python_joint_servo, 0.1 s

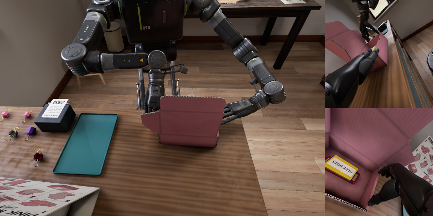R joints 80 19 -89 104 40 -95 97, 484 -16 872, 1 1 -100, 97 -22 1, 83, tips 15 -1 126, 20 97 127, 4 97 126, -12 99 122, -27 96 106. L joints 38 42 -25 68 105 -84 -86, 488 273 796, 5 -35 -94, -8 93 -35, 32, tips 56 -104 75, 27 -148 92, 5 -154 100, -17 -148 93, -40 -123 85. Torso joints 266. Base. Camera 977 -29 1454, -67 3 -74, 9 100 -4
right.servo_j([1.392, 0.327, -1.549, 1.822, 0.691, -1.654, 1.692])
right.gripper.move(0.083)
right.move_thumb(0.015, -0.001, 0.126)
right.move_index(0.020, 0.097, 0.127)
right.move_middle(0.004, 0.097, 0.126)
right.move_ring(-0.012, 0.099, 0.122)
right.move_little(-0.027, 0.096, 0.106)
left.servo_j([0.662, 0.736, -0.443, 1.180, 1.835, -1.461, -1.499])
left.gripper.move(0.032)
left.move_thumb(0.056, -0.104, 0.075)
left.move_index(0.027, -0.148, 0.092)
left.move_middle(0.005, -0.154, 0.100)
left.move_ring(-0.017, -0.148, 0.093)
left.move_little(-0.040, -0.123, 0.085)
torso.move(0.266)
base.move(0.000, 0.000, 0.000)

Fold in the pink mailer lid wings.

right.servo_j([1.416, 0.366, -1.527, 1.888, 0.687, -1.673, 1.749])
right.gripper.move(0.060)
right.move_thumb(0.016, 0.017, 0.127)
right.move_index(0.020, 0.090, 0.128)
right.move_middle(0.004, 0.095, 0.126)
right.move_ring(-0.012, 0.096, 0.122)
right.move_little(-0.028, 0.097, 0.106)
left.servo_j([0.663, 0.737, -0.464, 1.184, 1.800, -1.453, -1.478])
left.gripper.move(0.016)
left.move_index(0.026, -0.140, 0.102)
left.move_middle(0.004, -0.150, 0.105)
left.move_ring(-0.017, -0.139, 0.104)
